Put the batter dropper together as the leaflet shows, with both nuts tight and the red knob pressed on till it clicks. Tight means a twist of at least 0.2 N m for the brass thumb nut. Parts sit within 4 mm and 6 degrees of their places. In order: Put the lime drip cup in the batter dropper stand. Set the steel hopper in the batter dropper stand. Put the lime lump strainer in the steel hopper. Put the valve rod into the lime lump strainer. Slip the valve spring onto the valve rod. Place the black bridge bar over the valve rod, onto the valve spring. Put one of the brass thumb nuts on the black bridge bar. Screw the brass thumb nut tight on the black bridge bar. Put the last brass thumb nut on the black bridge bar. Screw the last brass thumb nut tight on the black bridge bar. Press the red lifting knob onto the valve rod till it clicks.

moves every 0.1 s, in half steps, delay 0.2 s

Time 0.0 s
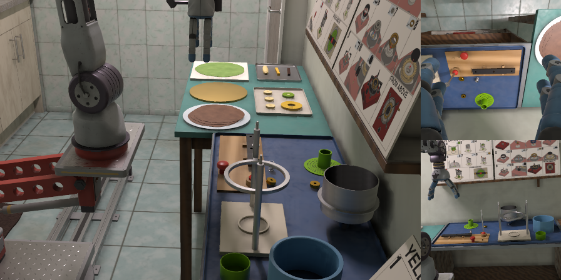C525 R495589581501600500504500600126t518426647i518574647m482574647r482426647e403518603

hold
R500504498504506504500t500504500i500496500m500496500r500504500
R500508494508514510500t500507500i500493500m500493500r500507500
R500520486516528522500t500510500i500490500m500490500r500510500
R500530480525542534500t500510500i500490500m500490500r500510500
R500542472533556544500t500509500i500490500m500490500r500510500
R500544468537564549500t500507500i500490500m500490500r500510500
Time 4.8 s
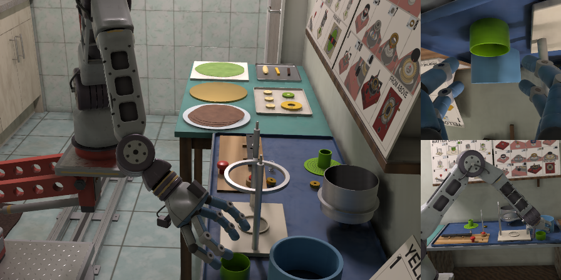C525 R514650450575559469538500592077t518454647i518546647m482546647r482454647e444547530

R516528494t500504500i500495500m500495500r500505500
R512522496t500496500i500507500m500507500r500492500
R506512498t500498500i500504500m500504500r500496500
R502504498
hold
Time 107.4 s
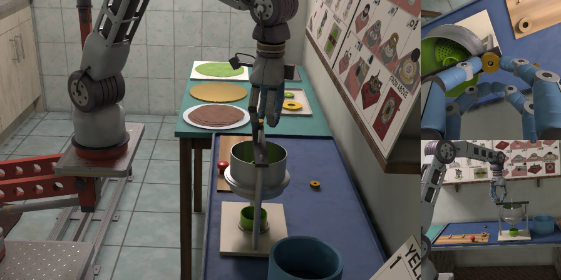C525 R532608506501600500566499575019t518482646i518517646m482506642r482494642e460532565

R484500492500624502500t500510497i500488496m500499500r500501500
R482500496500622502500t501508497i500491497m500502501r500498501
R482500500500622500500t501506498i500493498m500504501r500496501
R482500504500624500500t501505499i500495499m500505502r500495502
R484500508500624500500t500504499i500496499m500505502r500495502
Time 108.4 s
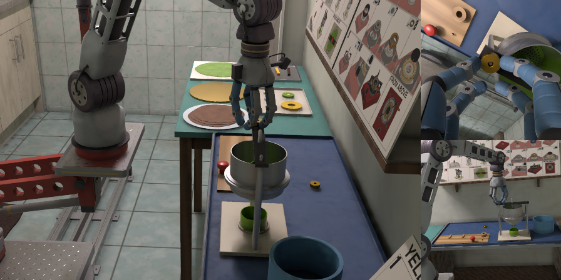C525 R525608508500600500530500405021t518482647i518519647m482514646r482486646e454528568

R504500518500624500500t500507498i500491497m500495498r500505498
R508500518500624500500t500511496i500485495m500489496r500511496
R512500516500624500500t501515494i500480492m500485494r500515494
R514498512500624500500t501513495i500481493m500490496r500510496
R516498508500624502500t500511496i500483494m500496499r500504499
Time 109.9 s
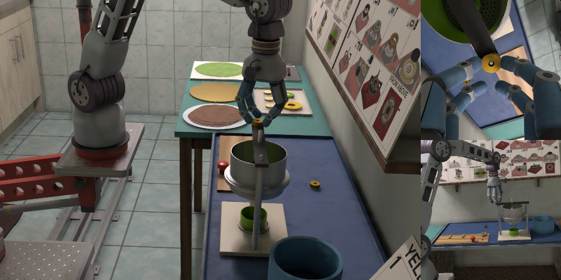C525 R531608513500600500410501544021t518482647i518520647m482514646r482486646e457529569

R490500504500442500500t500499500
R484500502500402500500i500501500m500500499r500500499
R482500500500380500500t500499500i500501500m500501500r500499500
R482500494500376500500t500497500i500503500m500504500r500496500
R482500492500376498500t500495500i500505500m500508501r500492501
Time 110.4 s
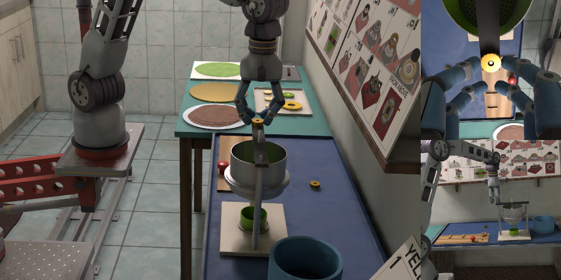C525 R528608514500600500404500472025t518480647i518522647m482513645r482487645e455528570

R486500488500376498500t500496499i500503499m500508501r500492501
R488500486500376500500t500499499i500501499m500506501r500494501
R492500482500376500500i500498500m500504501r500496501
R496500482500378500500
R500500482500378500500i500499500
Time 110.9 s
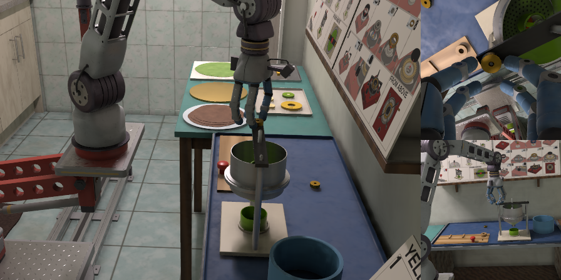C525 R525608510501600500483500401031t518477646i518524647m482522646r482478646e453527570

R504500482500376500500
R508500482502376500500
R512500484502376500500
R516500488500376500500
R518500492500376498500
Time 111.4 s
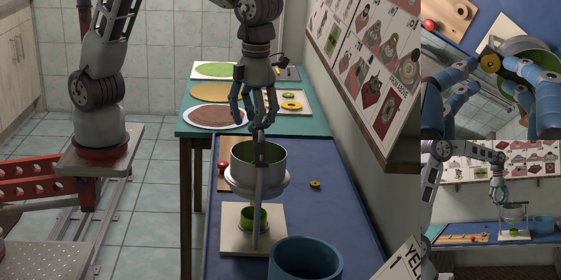C525 R526608506500600501574500433030t518477646i518523647m482522647r482477647e456529566

R518502496500376500500
R518500500500378500500
R518500504500378500500
R518500508500376498500
R516500512500376498500
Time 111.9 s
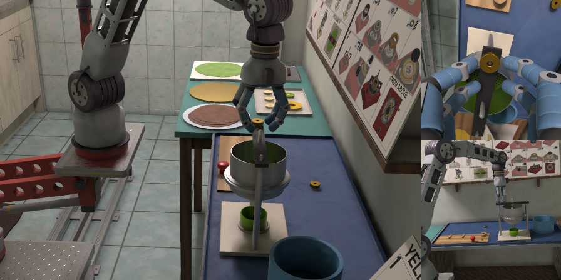C525 R531608505500600500588500547030t518477646i518523647m482522647r482477647e459531565

R512500516500376500500
R508500518500376500500
R504500518500376500500
R500498518500376500500
R496500518500376500500
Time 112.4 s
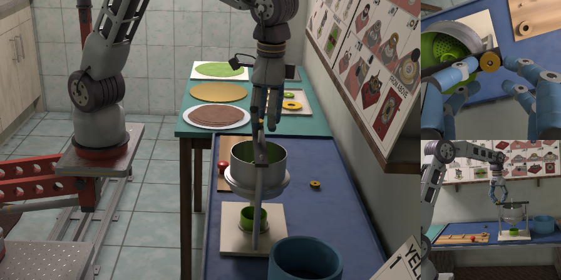C525 R534608510500600500496500600030t518477646i518523647m482522647r482477647e460531566

R492500516500386500500
R494500510500428500500
R498500504500472500500
hold
hold
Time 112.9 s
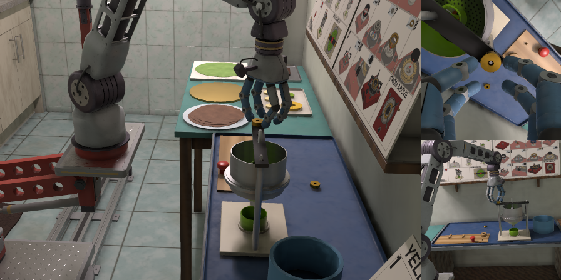C525 R533608512500600500435500576030t518477646i518523647m482522647r482477647e458530568

R500500500500504500500t500501500i500498500m500498500r500502500
R500500500500506500500t500504500i500495500m500494500r500505500
R500500498500510500500t500508500i500492500m500495500r500509500
R500500496500520500500t500510500i500495500m500495500r500505500
R504500492500554500500t500499500i500499500m500495500r500505500
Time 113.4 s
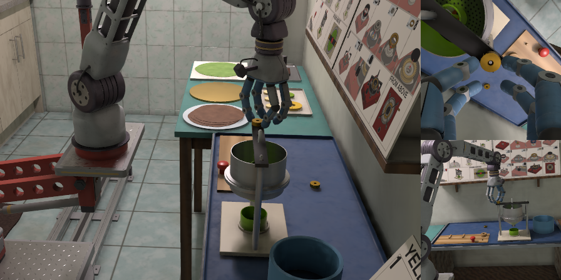C525 R533608512500600500440500580022t518481647i518519647m482518647r482483647e458530568

R506500488500588500500m500495500r500504500
R504502484500606500500t500509497i500487496m500490496r500511496
R502500484500610500500t500518493i500476490m500481490r500520490
R498500484500610500500t500523490i500468484m500475486r500526485
R496500484500610500500m500481489r500519489
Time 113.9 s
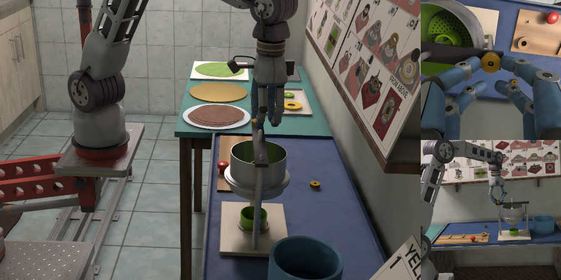C525 R533608509500600500518500598020t518482647i518518647m482506643r482495643e460531566

R492500486500610500500t500522490m500482491
R490500488500612500500i500470485
R486500490500612500500
R486500492500610500500
R484500496500610500500
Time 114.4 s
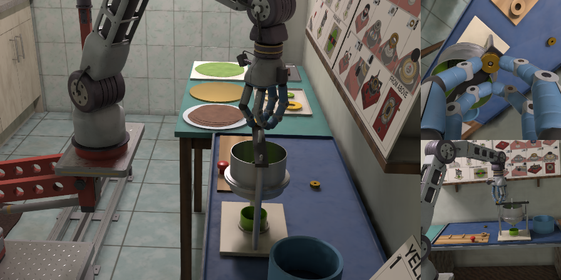C525 R531609505501600500588499547019t518483646i518517646m482506643r482495642e459531565

R484500500500610502500
R484500502500610502500
R484500506500612500500
R486500510500612500500
R488500512500610500500
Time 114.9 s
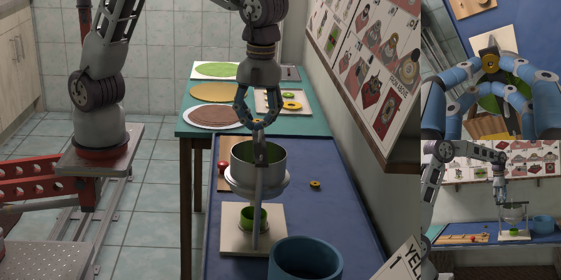C525 R526609506501600500582500442019t518483646i518517646m482506643r482495642e456530566

R490500514500610500500
R492500516500610500500
R496500516500606502500
R500500516500600502500
R502500514500592500500
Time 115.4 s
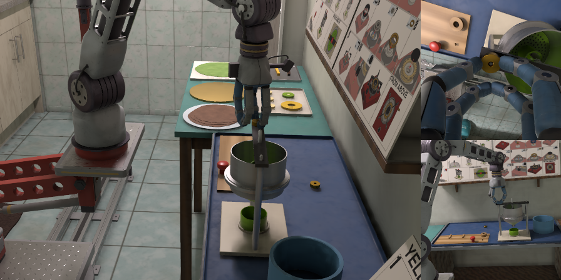C525 R524609509501600500507500400018t518483646i518518646m482506643r482495642e454528569

R504500512500584500500
R504500510500574500500
R506500510500566500500
R506500508500558500500
R504500506500548500500
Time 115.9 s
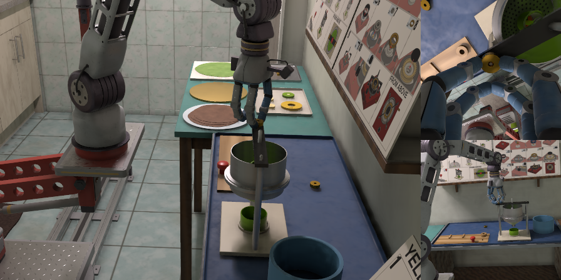C525 R525609512501600500439501421019t518483646i518518646m482506643r482495642e453527570

R502500504500528500500
hold
R500500500
hold
R500500500500506500500
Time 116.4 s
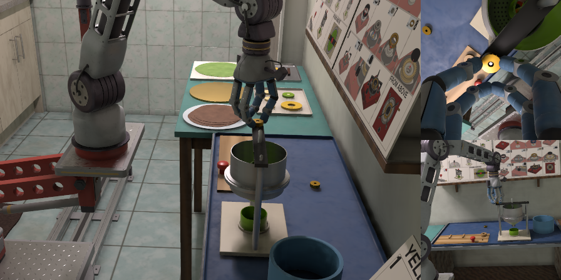C525 R526609513501600500423501436019t518483646i518518646m482506643r482495642e454527570

R504500504500530500500
R506500506500550502500
R504500504500540502500
R502500502500518500500
hold
hold
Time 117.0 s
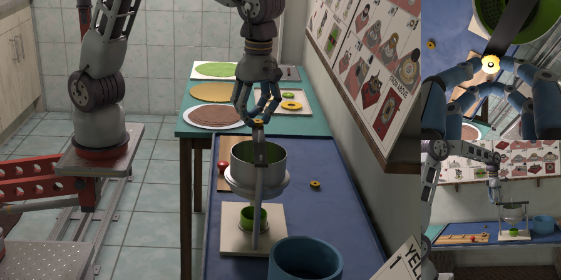C525 R527609513500600500409500459019t518483646i518518646m482506643r482495642e454528570

R502500506500528500500
R506500506500552500500
R506500506500542500500
hold
hold
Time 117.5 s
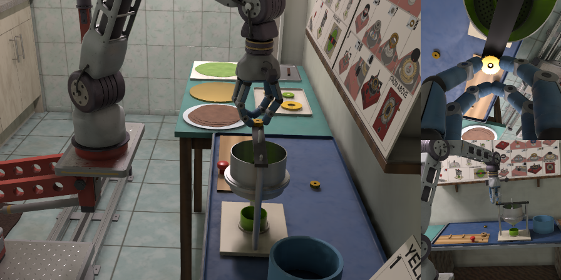C525 R528609513501600500402501480018t518483646i518518646m482506643r482495642e455528570

hold
R504500502502530500500
R508500502500554500500
R506500502500542502500
hold
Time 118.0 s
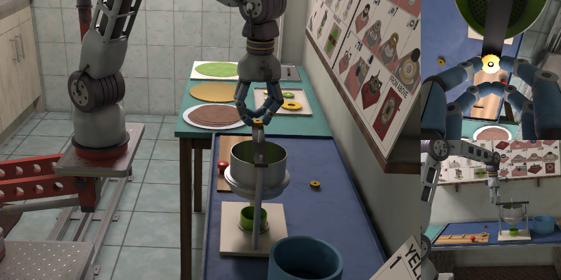C525 R529609514501600500400501497018t518484646i518517646m482506643r482495642e455528570

hold
hold
R504500498500530500500
R508500498500554500500
R506500498500544500500
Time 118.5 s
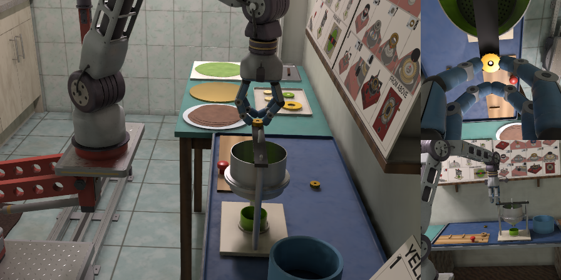C525 R529609514500600500401500511018t517483646i518517646m482506643r482495642e456528570

Ri499470485
Ri499470485
Ri498470486
Rt501516493i499477490m500487493r500514493
R500500500500500500500t500506498i500492497m500495498r500505498
R500500500500496500500t500499500i500500501m500501500r500499500
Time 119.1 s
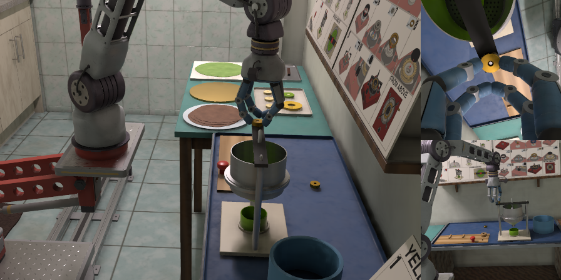C525 R531609514500600500406500534018t517483646i518517646m482506643r482495643e457529570

R498500500500492500500i500501500
R496500500500484500500t500499500
R494502502500468500500i500500499m500501500r500500499
R492502502500450500500t500498500i500502500m500502500r500498500
R488500500500422498500t501494500i500505500m500509502r500491502
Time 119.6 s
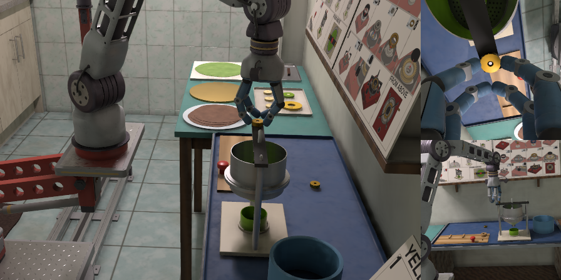C525 R530609514500600500401500516023t517481647i518519647m482508643r482493643e456528570

R484500498500398498500t502494500m500511502r500487503
R482500494500384500500t501497500i500502500m500511503r500488503
R486500490500382500500t501501500m500508502r500491502
R488500488500382500500
R490500486500388500500
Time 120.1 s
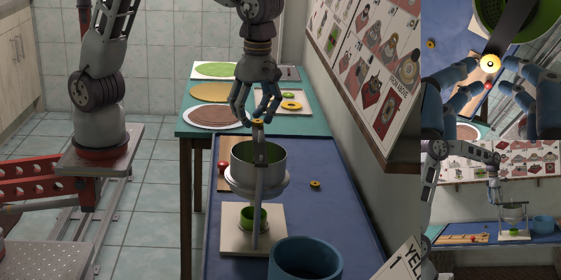C525 R526609513501600500429500429031t518476647i518523647m482521646r482479646e454527570

R494500490500428500500
R498500496500472500500m500501500
hold
Rr500499500
Rt500502500i500498500m500498500r500501500
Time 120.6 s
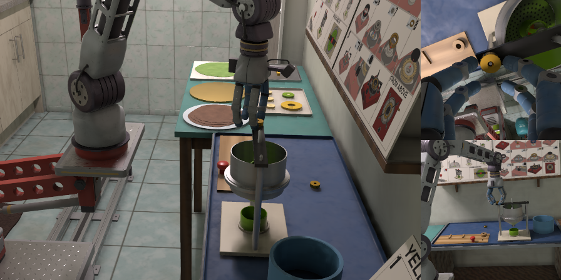C525 R525609511500600500465500406030t519477647i518523647m482523646r482478646e453527570

Rt500505500i500494500m500495500r500505500
R498500502500502500500t500508500i500491500m500491500r500508500
Rt500510500i500490500m500490500r500510500
R500500500500502500500t500506498i500490496m500491497r500508497
R500502500502504500500t500515492i500475488m500481490r500519490
R500502502502506500500t500524486i500463478m500471481r500529482
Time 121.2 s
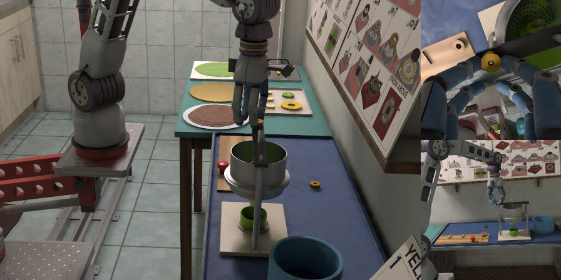C525 R525609511501600500464500407021t519482647i518519647m482511645r482488645e453527570

R500500502500510500500t500525486m500476484
R500500502500512500500t500527486i500462478m500477486r500523486
R500498502500508500500t500527487r500523487
R500498502500510500500
R504498506500542500500
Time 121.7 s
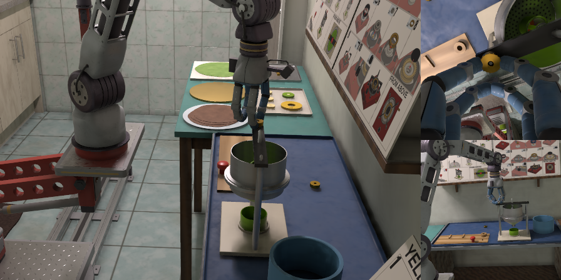C525 R525609512500600500458500409018t518483646i518518646m482505641r482495641e453527570

R508500510500574500500
R510500508498584500500
R512498504498578500500
R512498502500564500500
R508500502500550500500
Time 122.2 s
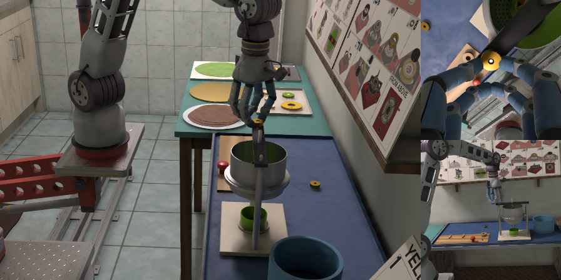C525 R526609514500600500417500445017t517484646i518517646m482505641r482495641e454527571

R504500500500530500500
hold
R500500500500504500500t502526487i499462479
Ri498462479
Ri498462479
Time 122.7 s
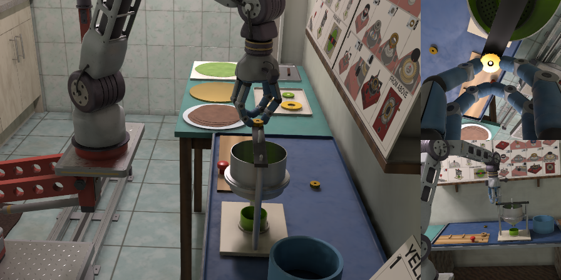C525 R527609514500600500406500466017t517484646i518517646m482505641r482495641e454528570

R500500500500506500500i498462479
R504500500500530500500i498462479
R508500500500554500500i498462479
R506500500500544500500i498462478
Ri497462478
Rt502525487i497464479
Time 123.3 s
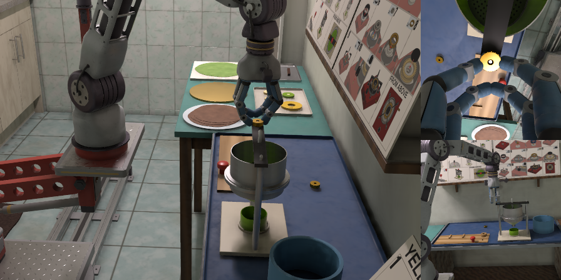C525 R528609515500600501400500490015t517485646i518516646m482505641r482495641e455528571

Ri497464479
Rt501520491i498472486m500482490r500518490
R500500494498502500500t500507497i499490496m500493497r500506497
R500500492498506500500t499500500i500500501m500500501r500500501
Rt500499500i500501500m500501500r500499500
R500500494
Rt501501499i500500499m500500499r500500499
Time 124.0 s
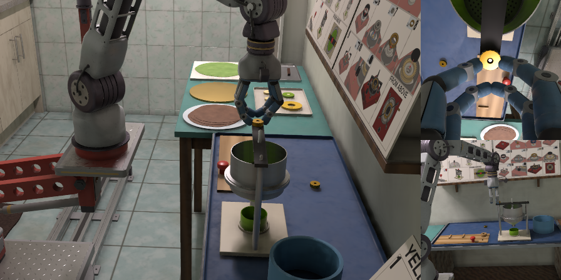C525 R529609515500600500400500494019t516482647i518518647m482506643r482493643e455528571

R498498498t501499499i500502499m500502499r500498499
R498486498500498500500t501495499i500506499m500510501r500490501
R500470500500492500500t502490499i500511499m500516503r500483503
R504456510496474504500t502489500i500509501m500517504r500483504
R510454522494454508500t501495501m500513503r500487503
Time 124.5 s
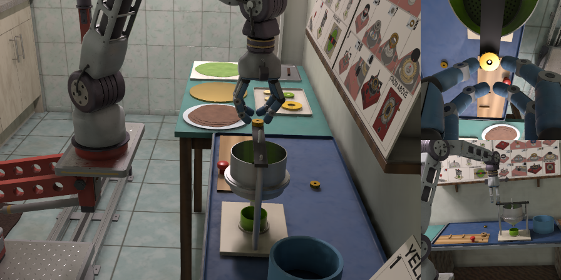C525 R528606514501600500400501492032t518475646i518524646m482515643r482485643e455527571

R517472536490434514500
R523494542488420516500m500504501r500496501
R525516544486412518500t500501500
R523528540488412518500
R523544536488412518500
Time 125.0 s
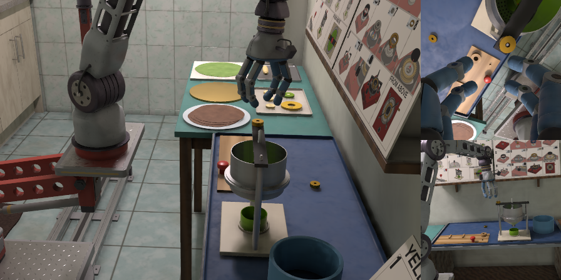C525 R533601522492599488423486438043t519470647i518530647m482528646r482472646e457527577

R520554528488412518500
R522562522490412520500
R526566516490412520500
R532570512490410520500
R536570509490410520500
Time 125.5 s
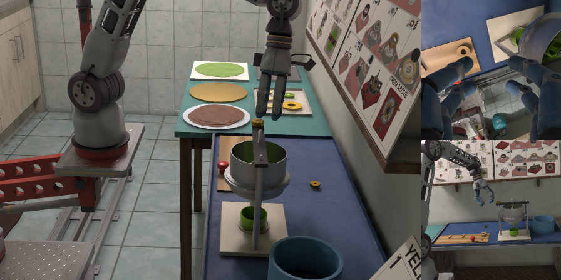C525 R540617529492595469503469405043t519471647i518530647m482528647r482472647e461528581

R540570509490412522500
R544568509490412522500
R546568509490412520500
R546566511488412520500
R548566513488412520500
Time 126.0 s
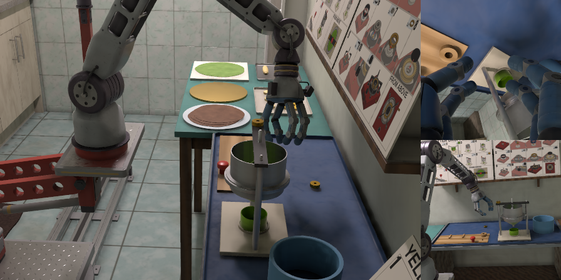C525 R550633531502591458570469436043t519471647i518529647m482528647r482472647e470532582

R550564513488412522500
R554560513488412524500
R558556515488414524500
R556546515488422524500
R550534513490434522500
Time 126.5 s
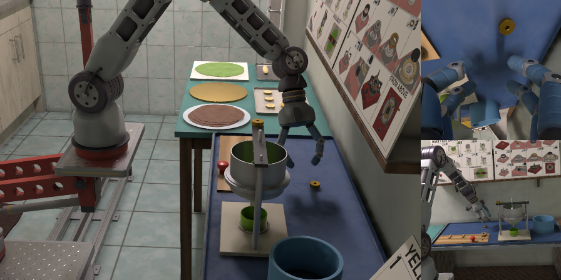C525 R564649534518588456598485509043t519471647i518529647m482528647r482472647e480539582

R538522511492452516500
R524514508496470510500
R510506504498486504500
hold
hold
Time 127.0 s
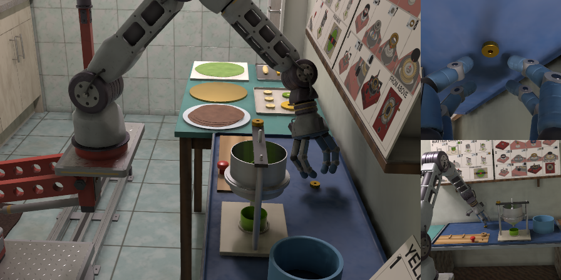C525 R573655537522588459589499546043t519471647i518529647m482528647r482472647e486543581

R500498500500500500500
hold
R500500500
R500502500t500502500i500498500m500498500r500502500
R502508498t500503499i500496499m500496499r500503499
R502516494t500511497i500483496m500484496r500516496
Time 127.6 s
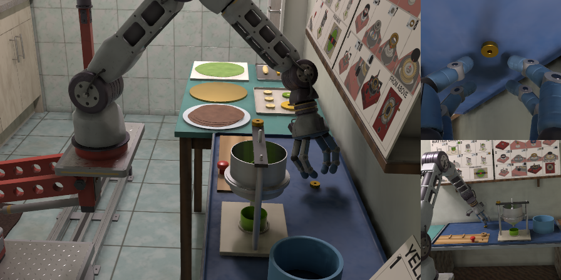C525 R573655537523588459588499547042t519471647i518529647m482528647r482472647e486543581

R502524492t500502500i500497500m500499500r500502500
R504528492t500506499i500491498m500491498r500509498
R504528492t500496502i500506502m500506502r500494502
R502522494
hold
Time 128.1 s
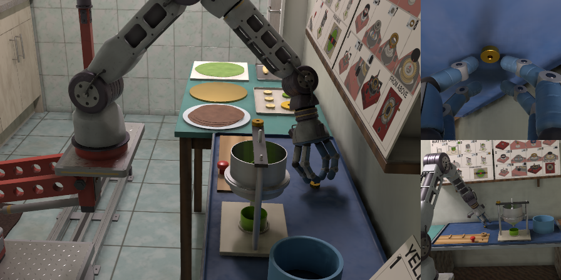C525 R574660535522588459588499547025t519478645i518519645m482519645r482481645e489546580

R500504498
Ri500502500
R500502500m500501500
Rt500502500i500498500m500499500r500501500
Rt500506500i500495500m500495500r500505500
hold
Rt500506500i500495500m500495500r500505500
